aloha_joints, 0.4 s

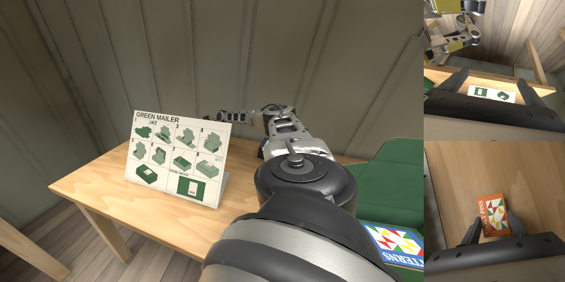R joints 71 82 -88 58 116 -51 -40, 446 -642 31, 47 5 -88, 10 -99 0, 54. L joints 130 73 -123 137 115 -58 153, 308 158 175, 6 -50 -86, 99 12 0, 106. Torso joints 340. Base. Head -60 31. Camera 85 -78 457, 43 -74 -51, -86 -50 0
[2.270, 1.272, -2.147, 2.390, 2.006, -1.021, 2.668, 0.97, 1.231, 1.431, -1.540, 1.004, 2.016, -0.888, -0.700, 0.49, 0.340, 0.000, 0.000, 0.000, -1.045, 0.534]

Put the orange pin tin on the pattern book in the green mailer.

[2.261, 1.271, -2.141, 2.389, 2.003, -1.021, 2.669, 0.97, 1.211, 1.429, -1.516, 1.000, 2.013, -0.891, -0.702, 0.41, 0.386, 0.000, 0.000, 0.000, -1.043, 0.534]
